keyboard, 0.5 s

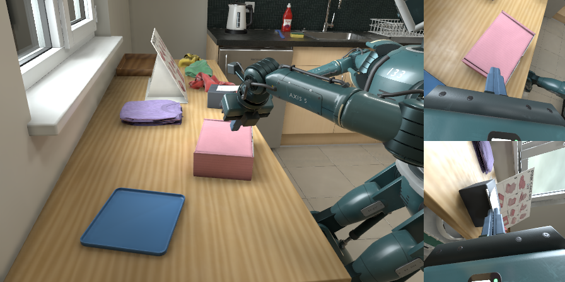R 151 402 1371, -98 17 13, -17 -98 2, 0. L 72 329 776, -18 78 60, 95 -1 30, 0. Base. Camera 488, 2 43 90, 100 -4 0

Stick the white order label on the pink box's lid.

R> d20 r51 s2 x1
